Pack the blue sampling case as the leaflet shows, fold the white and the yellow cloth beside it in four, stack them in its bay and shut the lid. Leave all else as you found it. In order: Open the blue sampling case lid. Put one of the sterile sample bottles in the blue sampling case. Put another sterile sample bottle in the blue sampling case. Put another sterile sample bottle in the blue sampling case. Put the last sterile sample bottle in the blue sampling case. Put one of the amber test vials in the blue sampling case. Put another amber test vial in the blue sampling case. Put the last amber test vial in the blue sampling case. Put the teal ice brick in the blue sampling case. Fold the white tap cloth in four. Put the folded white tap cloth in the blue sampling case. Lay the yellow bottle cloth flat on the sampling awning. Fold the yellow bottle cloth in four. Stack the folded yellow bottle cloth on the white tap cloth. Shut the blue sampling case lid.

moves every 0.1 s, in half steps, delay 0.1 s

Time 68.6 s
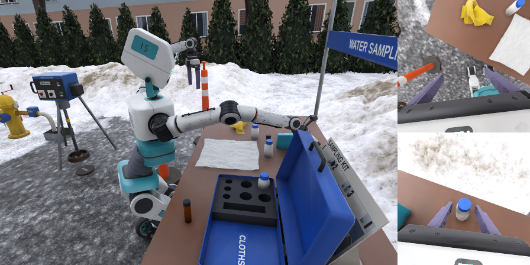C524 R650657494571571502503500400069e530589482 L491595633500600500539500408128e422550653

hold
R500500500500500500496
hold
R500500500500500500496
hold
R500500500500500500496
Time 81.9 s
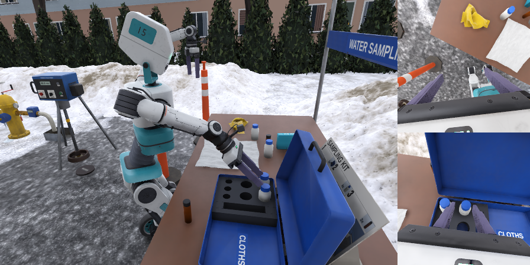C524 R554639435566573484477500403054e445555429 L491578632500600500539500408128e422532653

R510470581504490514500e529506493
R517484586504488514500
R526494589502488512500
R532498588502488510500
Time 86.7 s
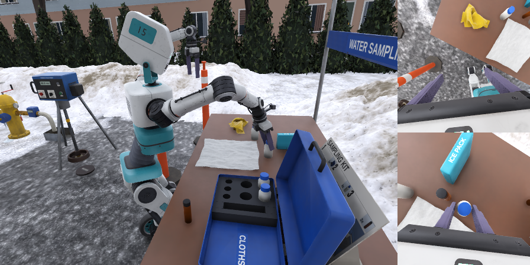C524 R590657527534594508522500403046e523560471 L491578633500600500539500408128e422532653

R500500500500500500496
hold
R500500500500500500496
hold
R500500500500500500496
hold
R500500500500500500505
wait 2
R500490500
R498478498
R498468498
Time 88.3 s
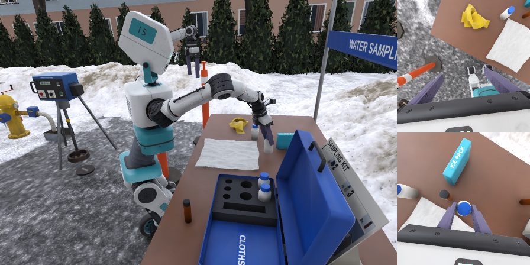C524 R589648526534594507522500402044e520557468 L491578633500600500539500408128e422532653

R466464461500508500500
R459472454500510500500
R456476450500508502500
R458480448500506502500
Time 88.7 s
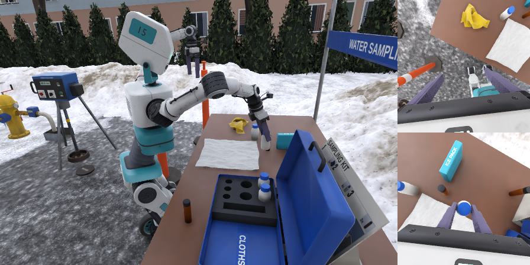C524 R582640518535594506516500401044e513554459 L491578632500600500539500408128e422532653

R459484446498508500500
R459488446498508500500
R459490446498506500500
R459492444500506502500
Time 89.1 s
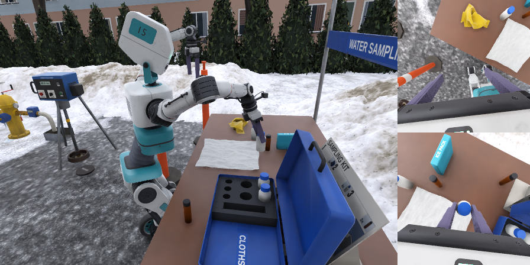C524 R573636507535594504511500401044e504555446 L491578633500600500539500408128e422532653

R461492441500508502500
R462496439498508500500
R467498440498508500500e464570449
R474500449498508500500e476578459
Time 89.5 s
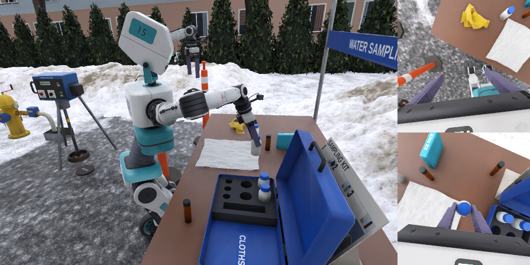C524 R564634494535594503506501400044e494566433 L491578633500600500539500408128e422532653

R479500459498508502500e490590471
R482500462498506502500
R479500459498506500500e512664502
R474502447498508500500e502652514
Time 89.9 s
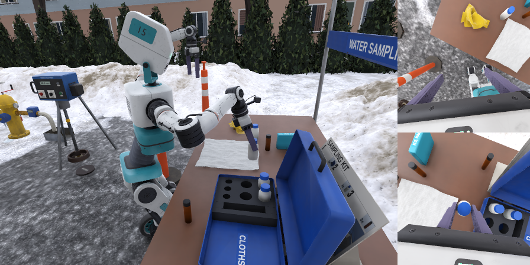C524 R559634485535594501501501400044e491589426 L491578633500600500539500408128e422532653

R468506434498512502500e479602509
R467504432496512501500e465562499
R469502430496510501500e459540494
R471502430498510502500e452520487
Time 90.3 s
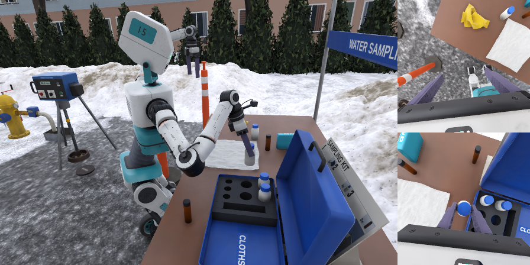C524 R552634473535594499495501400044e488616428 L491578633500600500539500408128e422532653

R471502432498510502500e447506482
R473502431498510500500e445506484
R478502433498510500500e452506489
R480506432498510500500e454506493
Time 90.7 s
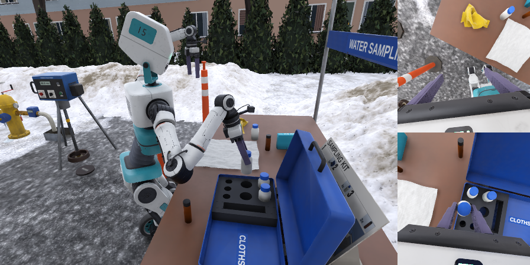C524 R546635458535594497488501401044e477620425 L491578633500600500539500408128e422532653

R484510436498508500500e454504493
R489514441498506500500e454496491
R494516448498506500500e456490491
R495516456e463490494
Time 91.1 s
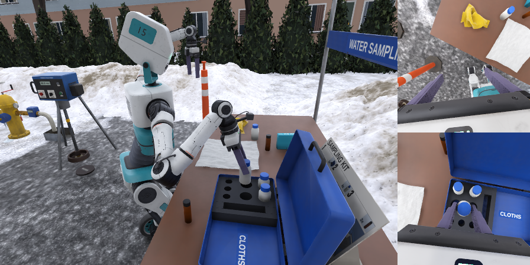C524 R543637444534594494482500402044e466621423 L491578633500600500539500408128e422532653

R497512464500504500500e471490494
R498510472e477492495
R499508482e486496498
hold
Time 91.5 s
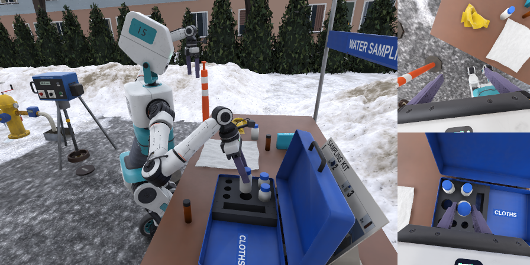C524 R542640435534594493479500402044e459619422 L491578633500600500539500408128e422532653

hold
hold
R500502500
R500506500
R500510502
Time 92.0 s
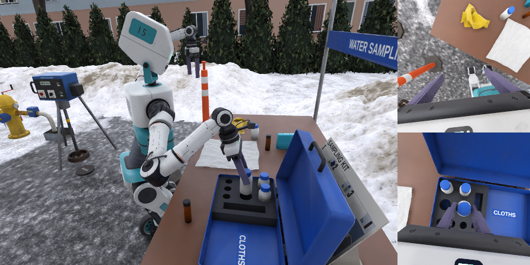C524 R542641434534594493479500402044e459619422 L491578633500600500539500408128e422532653

R500512502
R500512500
R500510500
R500510500
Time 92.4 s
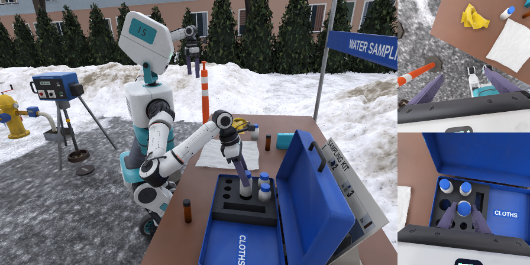C524 R542643435534594493479500402044e457620422 L491578633500600500539500408128e422532653

R500512500
R500512500
R500510500
R500510500
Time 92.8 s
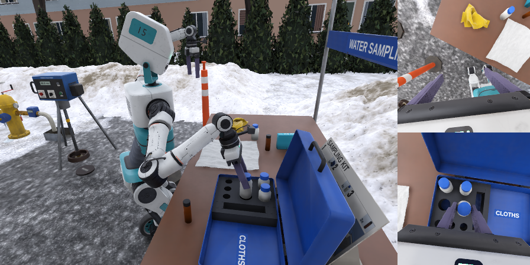C524 R542646435534594493479500402044e456620423 L491578633500600500539500408128e422532653

R500510500
R500512500
R500512500
R500510500
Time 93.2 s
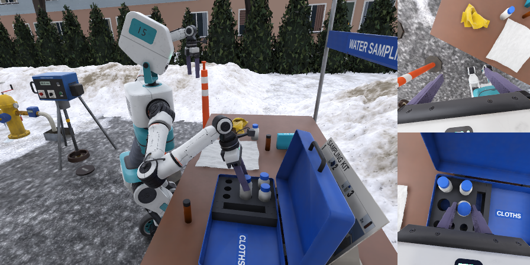C524 R542648435534594493479500402044e455621423 L491578633500600500539500408128e422532653

R500510500
R500510500
R500510500
R500512500
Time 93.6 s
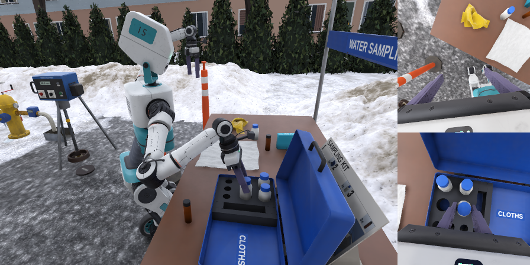C524 R542651435534594493479500402044e454622423 L491578633500600500539500408128e422532653

R500512500
R500510500
R500510500
R500510500
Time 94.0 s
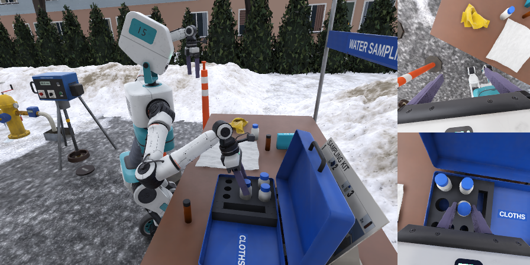C524 R542653435534594493479500402044e453622424 L491578633500600500539500408128e422532653

R500512500
R500512500
R500510500
hold
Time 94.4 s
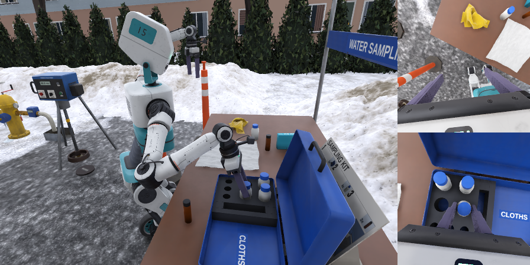C524 R542656435534594493479500402044e452623424 L491578633500600500539500408128e422532653

hold
R500502500500500500512
hold
hold
hold
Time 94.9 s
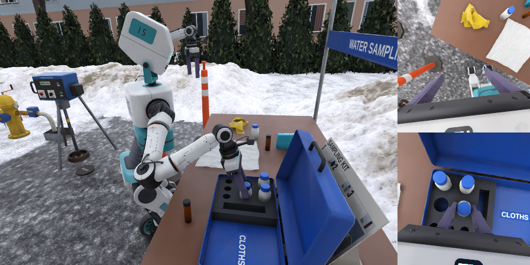C524 R542656435534594493479500402045e452623424 L491578633500600500539500408128e422532653

hold
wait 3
R500496500 L500496500
R500484500e500480500 L500484500e500484500
R500466500e500464500 L500468500e500466500
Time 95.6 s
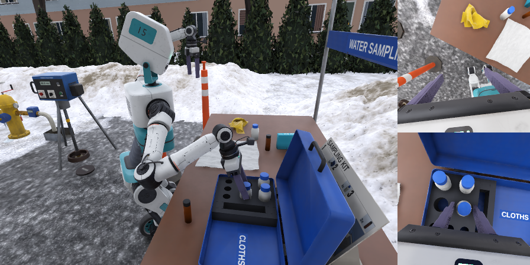C524 R542656435534594493479500402056e452623424 L491578633500600500539500408128e422532653

R500454500e502456500 L500456500e500458500
R500448500e504456499 L500448500e502456498
R500452500e502456500 L500452500e502456498
R500458500e500458500 L500458500e500458500
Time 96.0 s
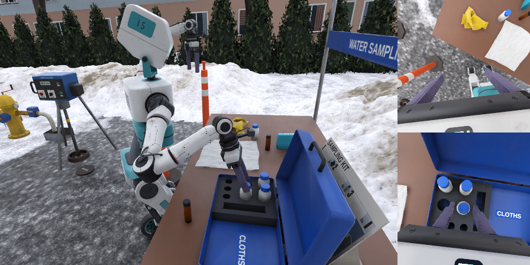C524 R542647435534594493479500402056e452614424 L491568633500600500539500408128e422524653

R500462500e500458500 L500460500e500460500
R500464500e498460500 L500464500e500462502
R500476500e496466503 L500476500e499464504
hold
